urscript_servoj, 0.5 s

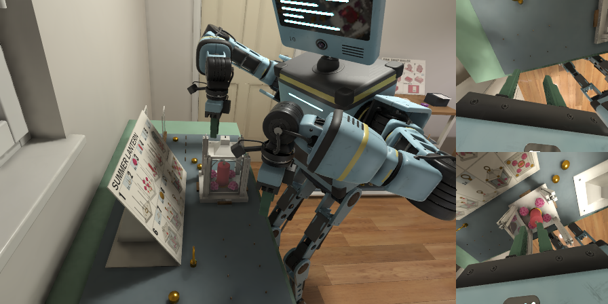R joints 137 23 -105 100 -65 82 -71, 450 -74 1102, 0 1 -100, -61 -80 0, 20. L joints 119 52 -84 102 98 -101 2, 483 279 1092, 0 0 -100, -76 -65 0, 47. Torso joints 460. Base. Camera 827 648 1514, -45 -74 -51, -88 47 8
servoj([2.3997, 0.4080, -1.8365, 1.7510, -1.1400, 1.4341, -1.2363]) # right
rq_move(208) # right
servoj([2.0750, 0.9032, -1.4746, 1.7784, 1.7130, -1.7664, 0.0368]) # left
rq_move(146) # left
set_torso([0.460])
set_base([0.000, 0.000, 0.0000])

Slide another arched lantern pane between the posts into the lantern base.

servoj([2.4518, 0.6732, -1.9393, 1.8250, -1.1763, 1.4473, -1.0668]) # right
servoj([2.0791, 0.9039, -1.4727, 1.7792, 1.7141, -1.7687, 0.0372]) # left
